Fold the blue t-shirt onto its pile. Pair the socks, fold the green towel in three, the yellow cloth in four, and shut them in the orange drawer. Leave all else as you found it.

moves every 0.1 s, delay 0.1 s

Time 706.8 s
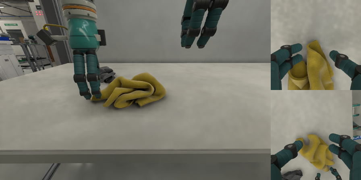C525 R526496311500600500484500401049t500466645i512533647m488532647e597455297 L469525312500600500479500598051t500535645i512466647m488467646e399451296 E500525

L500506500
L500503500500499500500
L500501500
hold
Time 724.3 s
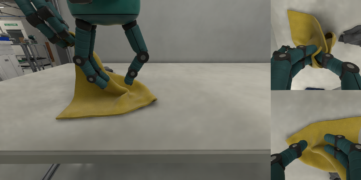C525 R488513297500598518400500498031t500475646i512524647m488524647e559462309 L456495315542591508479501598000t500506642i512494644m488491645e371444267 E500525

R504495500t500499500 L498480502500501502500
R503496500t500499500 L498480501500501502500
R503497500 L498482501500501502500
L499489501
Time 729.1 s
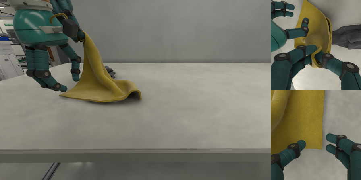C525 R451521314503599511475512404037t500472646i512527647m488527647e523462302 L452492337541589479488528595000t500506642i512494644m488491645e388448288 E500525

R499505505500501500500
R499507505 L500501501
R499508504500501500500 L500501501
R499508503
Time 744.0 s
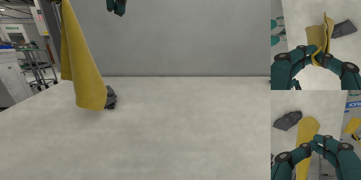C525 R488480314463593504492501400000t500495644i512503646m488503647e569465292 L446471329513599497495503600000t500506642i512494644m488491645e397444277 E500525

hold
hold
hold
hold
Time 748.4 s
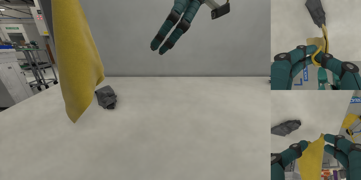C525 R511498316446584500499499400030t500476645i512523646m488523646e596487281 L455466325499599514600502492000t500505642i512494644m488493644e400434275 E500525

R504506501500500501500 L503500500500515502500
R503506501t500499500i500501500m500501500 L503500500500515502500
R503505501500499502500 L503500500500516502500e502498500
R504505502m500501500 L502500500500516502500i500518491
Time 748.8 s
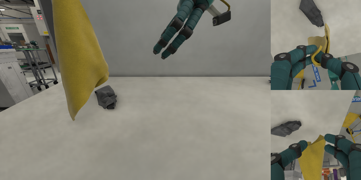C525 R513501316445583500499499400032t500475645i512524646m488524647e598489279 L457466325500599514595505469000t500505642i512494644m488493644e401435276 E500525

R504505502500500501500 L502499500500516502500e502495499
R503506501500500501500t500499500i500501500 L502501500500515503500e502493498
R503506501501500502500 L503500500500515503500m500520490
R504505502m500501500 L503499500500516502500
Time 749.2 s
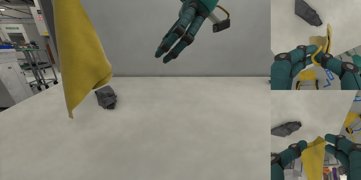C525 R514503317443582499500499400033t500474645i512525646m488525647e599491278 L458466325500599514584508447000t500505642i512495644m488493644e401433276 E500525

R504505502500500501500 L503500500500516502500
R503505502500499502500t500499500i500501500 L502500500500515502500
R502506502 L502500500500515502500
R502505502500500501500m500501500 L503500500500515502500
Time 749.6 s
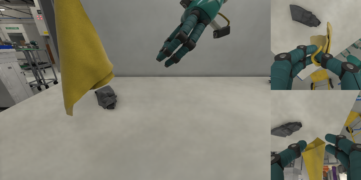C525 R516506318441581499501500400035t500474645i512525647m488526647e601493276 L459466325500599514569511428000t500505642i512495644m488493645e402434276 E500525

R502505502500500501500 L503500500500516502500
R503506502500500501500t500499500i500501500 L503500500500516502500
R503506502500500502500 L503500500500516502500
R502505503m500501500 L502500500500515503500
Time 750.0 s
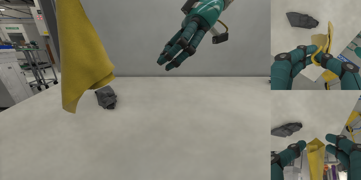C525 R517508319440580499501500400036t500473645i512526647m488526647e601495275 L460466325500599514550512414000t500505642i512495644m488493645e403434277 E500525

R501505503500500501500 L502500500500515503500
R501505502500499501500t500499500i500501500 L502499500500516502500
R502505502500499502500 L502500500500516502500e501497499
R501505502m500501500 L503500500500515502500
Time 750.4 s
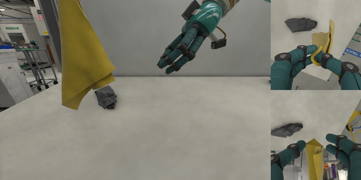C525 R517510320438578499501500400038t500472645i512527647m488527647e602496274 L461466325500599514527514405000t500505642i512495644m488493645e404435278 E500525

R501505502501500501500 L503499500500515502500e502496499
R501506502501500501500 L502500500500515502500
R501503502500500501500 L502500500500509501500
hold
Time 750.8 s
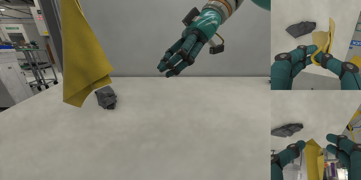C525 R518513321436577499502501400039t500471645i512528647m488528647e602498272 L462466325500599514504514401000t500505642i512495644m488493645e405434277 E500525

L500500500
L500500500500500500500
hold
L500500500
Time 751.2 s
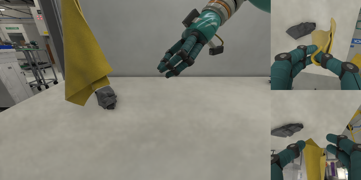C525 R518513321436577499502500400039t500471645i512528647m488528647e602498272 L463466325500599514502514401000t500505642i512495644m488493645e405434278 E500525

hold
B500499500
B501496500
B502493500
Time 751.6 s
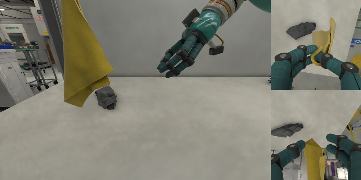C525 R518513321436577499502500400039t500471645i512528647m488528647e603498273 L462466325500599514502514401000t500505642i512495644m488493645e405434278 E500525

B503488500
B503484500
B504481501
B505478501
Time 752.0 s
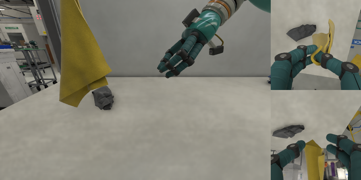C525 R518513321436577499502500400039t500471645i512528647m488528647e602498272 L462466325500599514502514401000t500505642i512495644m488493645e405434278 E500525

R500500500 B506474501
B507471500
B508469500
B508467501
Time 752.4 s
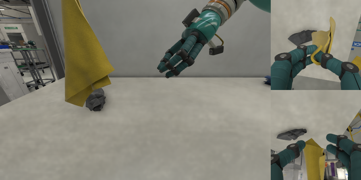C525 R518513321436577499502500400039t500471645i512528647m488528647e602498272 L462466325500599514502514401000t500505642i512495644m488493645e405434278 E500525

B508465501
B508464501
B508463500
B508463500
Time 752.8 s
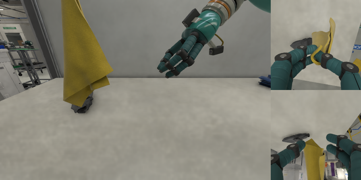C525 R518513321436577499502500400039t500471645i512528647m488528647e602498273 L462466325500599514502514401000t500505642i512495644m488493645e405434278 E500525

B509462501
B509463501
B509464501
B508465501
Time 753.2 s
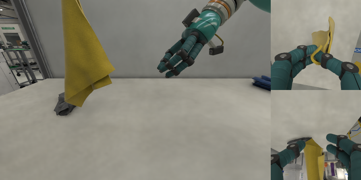C525 R518513321436577499502500400039t500471645i512528647m488528647e602498272 L463466325500599514502514401000t500505642i512495644m488493645e405434278 E500525

B507466501
B507468500
B507471500
L499500500 B506474501
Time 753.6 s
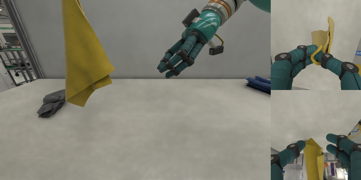C525 R518513321436577499502500400039t500471645i512528647m488528647e602498273 L463466325500599514502514401000t500505642i512495644m488493645e405434278 E500525

B505477501
B505480500
B504484500
B503488500
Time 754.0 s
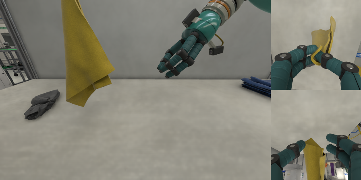C525 R518513321436577499502500400039t500471645i512528647m488528647e602498273 L462466325500599514502514401000t500505642i512495644m488493645e405434278 E500525

B502491500
B501495500
hold
hold
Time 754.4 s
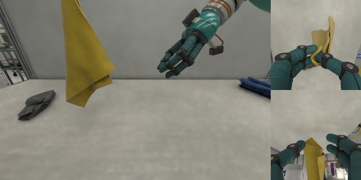C525 R518513321436577499502500400039t500471645i512528647m488528647e602498272 L462466325500599514502514401000t500505642i512495644m488493645e404434278 E500525

hold
hold
hold
hold
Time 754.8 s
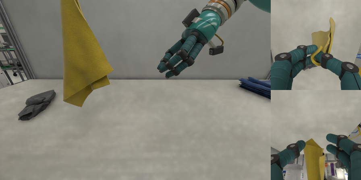C525 R518513321436577499502500400039t500471645i512528647m488528647e602498272 L462466325500599514502514401000t500505642i512495644m488493645e405434278 E500525

hold
hold
hold
hold
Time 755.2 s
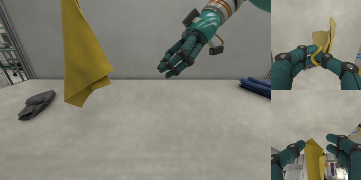C525 R518513321436577499502500400039t500471645i512528647m488528647e602498272 L462466325500599514502514401000t500505642i512495644m488493645e405434278 E500525

hold
hold
hold
hold
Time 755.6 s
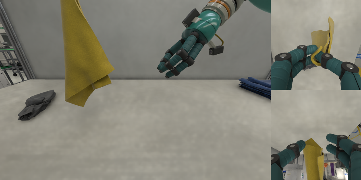C525 R518513321436577499502500400039t500471645i512528647m488528647e602498272 L462466325500599514502514401000t500505642i512495644m488493645e405434278 E500525

hold
hold
hold
hold
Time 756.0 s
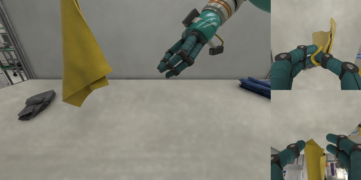C525 R518513321436577499502500400039t500471645i512528647m488528647e602498272 L462466325500599514502514401000t500505642i512495644m488493645e405434278 E500525

hold
hold
hold
hold
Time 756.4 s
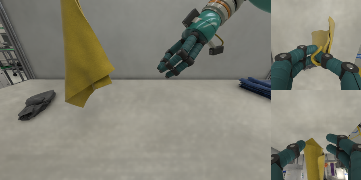C525 R518513321436577499502500400039t500471645i512528647m488528647e602498272 L462466325500599514502514401000t500505642i512495644m488493645e405434278 E500525

hold
hold
hold
hold
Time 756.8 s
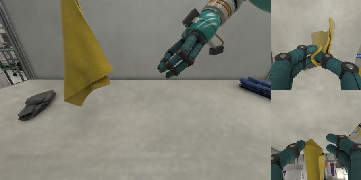C525 R518513321436577499502500400039t500471645i512528647m488528647e602498272 L462466325500599514502514401000t500505642i512495644m488493645e405434278 E500525

hold
hold
hold
hold
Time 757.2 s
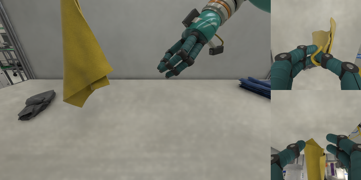C525 R518513321436577499502500400039t500471645i512528647m488528647e602498272 L462466325500599514502514401000t500505642i512495644m488493645e405434278 E500525

hold
hold
hold
hold
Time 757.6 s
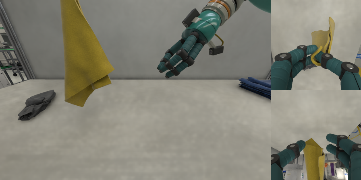C525 R518513321436577499502500400039t500471645i512528647m488528647e602498272 L462466325500599514502514401000t500505642i512495644m488493645e405434278 E500525

hold
hold
hold
hold
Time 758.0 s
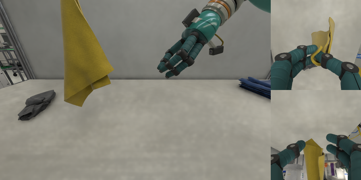C525 R518513321436577499502500400039t500471645i512528647m488528647e602498272 L462466325500599514502514401000t500505642i512495644m488493645e405434278 E500525

hold
hold
hold
hold
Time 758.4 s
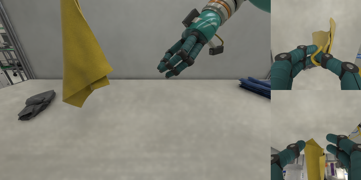C525 R518513321436577499502500400039t500471645i512528647m488528647e602498272 L462466325500599514502514401000t500505642i512495644m488493645e405434278 E500525

hold
hold
hold
hold
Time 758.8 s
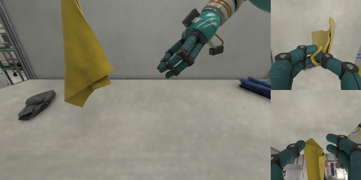C525 R518513321436577499502500400039t500471645i512528647m488528647e602498272 L462466325500599514502514401000t500505642i512495644m488493645e405434278 E500525

hold
hold
Rt500497501i500503501m500503501
Rt500485504i500515503m500515503
Rt500469504i500529503m500531503
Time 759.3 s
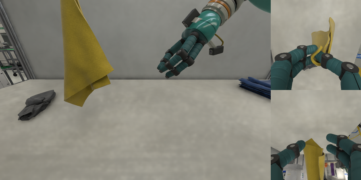C525 R518513321436577499502500400043t500469646i512529647m488530647e602498272 L462466325500599514502514401000t500505642i512495644m488493645e405434278 E500525

Rt500464500i500539499m500535500
Rt500469496i500528497m500530496
Ri500519496m500518496
Rt500491498
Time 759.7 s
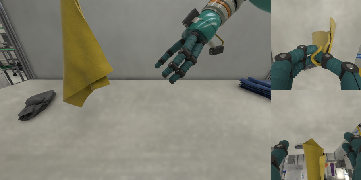C525 R518513321436577499502500400115t500433648i512566649m488565649e602498272 L462466325500599514502514401000t500505642i512495644m488493645e405434278 E500525

Rt500496499i500504499
Rt500499500
Rt500501500
Rt500501500
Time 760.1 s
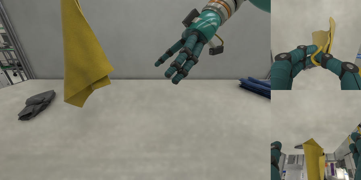C525 R518513321436577499502500400126t500424646i512574647m488574647e602498272 L462466325500599514502514401000t500505642i512495644m488493645e405434278 E500525

hold
hold
hold
R494501499t500503500i500499500m500499500
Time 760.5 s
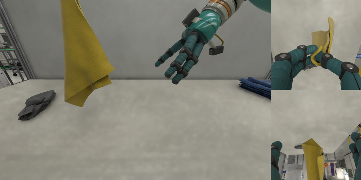C525 R518513321436577499502500400126t500425646i512574647m488574647e602498272 L462466325500599514502514401000t500505642i512495644m488493645e405434278 E500525

R488503498500500499500t500507503i500494502m500494502
R485503497500500498500t500503500i500497500m500497500
R485503497t500507499i500492500m500492500
R486503497500500499500t500505501i500497501m500497501
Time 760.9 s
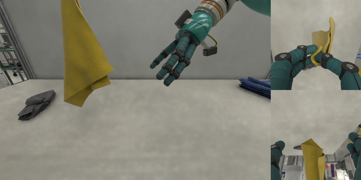C525 R513514320437578499502500400122t500430647i512569647m488569647e600499274 L462466325500599514502514401000t500505642i512495644m488493645e405434278 E500525

R487503497500500499500t500514503i500489503m500489503
R487502497500501498500t500503499i500497499m500497499
R488502498t500505497i500493498m500493498
R488503497500500499500t500503498i500495498m500495498
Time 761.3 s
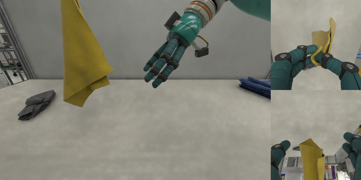C525 R507515319439579499501500400103t500440647i512560648m488560648e595499277 L462466325500599514502514401000t500505642i512495644m488493645e405434278 E500525

R488503497500500499500t500503500i500498500m500498500
R488502498500500499500t500516501i500488501m500488501
R489503498500500499500t500502499i500494499m500494499
R490503498500500498500t500504499i500498499m500498499
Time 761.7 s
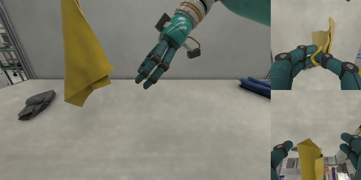C525 R502516318440580499501500400085t500450647i512552648m488552648e592499278 L462466325500599514502514401000t500505642i512495644m488493645e405434278 E500525

R490502498t500503500i500497500m500497500
R490502498500500499500t500498500i500497500m500497500
R490503498t500504500i500491500m500491500
R491503498500501499500t500502499i500496499m500496499
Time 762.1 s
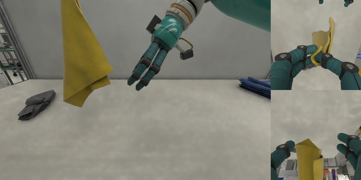C525 R498517317442581499501500400081t500449646i512548647m488548647e589499280 L462466325500599514502514401000t500505642i512495644m488493645e405434278 E500525

R491503498t500507500i500496500m500496500
R491502498500500499500t500509500i500495500m500495500
R492502498500500498500t500509500i500495500m500495500
R492502498t500508500i500495500m500495500
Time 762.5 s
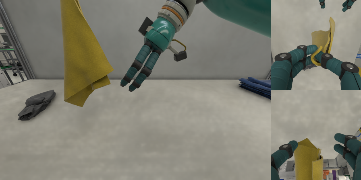C525 R494519316443582499500500400066t500458646i512542647m488542647e586499281 L462466325500599514502514401000t500505642i512495644m488493645e405434278 E500525

R492502499500500499500i500495500m500495500
R493502499t500505500i500495500m500495500
R493502498501500499500t500505500i500492500m500492500
R493503498t500505500i500495500m500495500
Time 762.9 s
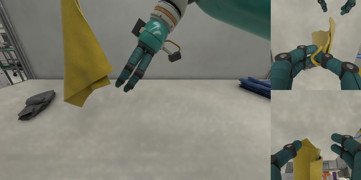C525 R490520315445583500500500400051t500466646i512535647m488535647e583499282 L462466325500599514502514401000t500505642i512495644m488493645e405434278 E500525

R494502498500500499500t500505500i500495500m500495500
R497501499t500505499
Rt500511497i500492498m500492498
Rt500501500i500497500m500497500
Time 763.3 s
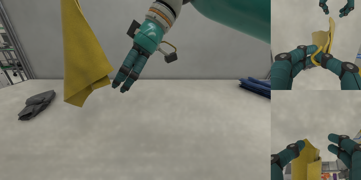C525 R488520315445584500500500400041t500471645i512530647m488530647e581499283 L462466325500599514502514401000t500505642i512495644m488493645e405434278 E500525

hold
R499500500t500495501
R495500500500499499500i500501500m500501500
R492500500500499498500
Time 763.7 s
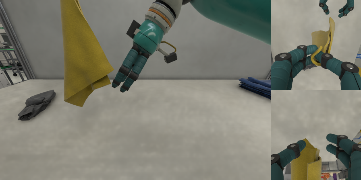C525 R488520315445584500500500400039t500471645i512528647m488528647e581499283 L462466325500599514502514401000t500505642i512495644m488493645e405434278 E500525

R491499500500500498500t500499500
R490499500500501498500i500501500m500501500
R490499499500500498500
R491499499500500498500t500499500
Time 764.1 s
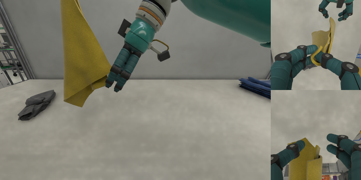C525 R484520315448585500501500400041t500470645i512529646m488529646e577498285 L462466325500599514502514401000t500505642i512495644m488493645e405434278 E500525

R491500499500500498500
R490500500500500498500i500501500m500501500
R490499500500500498500
R490499500500500498500t500499500
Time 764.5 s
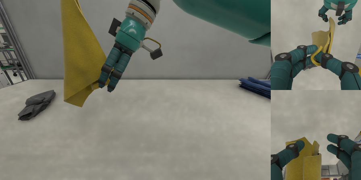C525 R480520314451587499501500400042t500470645i512529646m488529646e572496287 L462466325500599514502514401000t500505642i512495644m488493645e405434278 E500525

R491499500501500498500
R491499499501500498500
hold
hold
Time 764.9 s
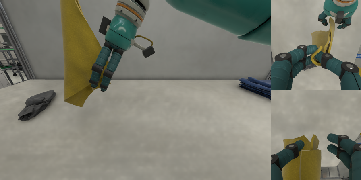C525 R476520314453588500501500400043t500469645i512530646m488530646e568494288 L462466325500599514502514401000t500505642i512495644m488493645e405434278 E500525

hold
R500500500
Rt500505499i500496499m500497499
Rt500502500i500498500m500498500
Rt500506499i500495500m500495500
Rt500502501i500498501m500498501
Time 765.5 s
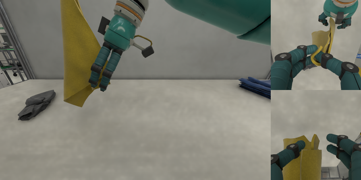C525 R476520314453588500501500400039t500472645i512527646m488528646e567494288 L462466325500599514502514401000t500505642i512495644m488493645e405434278 E500525

Rt500504499i500497499m500497499
Rt500511497i500492498m500492498
Rt500502500i500498500m500498500
Rt500508498i500494499m500494499
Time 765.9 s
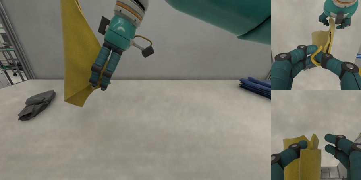C525 R476520314453588500501500400028t500477644i512523646m488523646e567494288 L462466325500599514502514401000t500505642i512495644m488493645e405434278 E500525

Rt500499501i500500501m500500501
Rt500499502i500499501m500499501
Rt500499501
R500500499t500501501i500498501m500498501
Rt500504499i500497499m500497499
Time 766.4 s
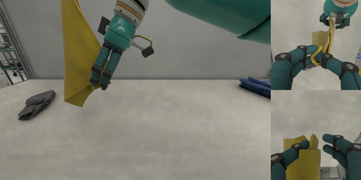C525 R476520314453588500501500400023t500480645i512520647m488521647e567494288 L462466325500599514502514401000t500505642i512495644m488493645e405434278 E500525

Rt500511496i500491497m500491497
Rt500502499i500497499m500497499
Rt500505499i500495499m500495499
Rt500497502i500502501m500502501
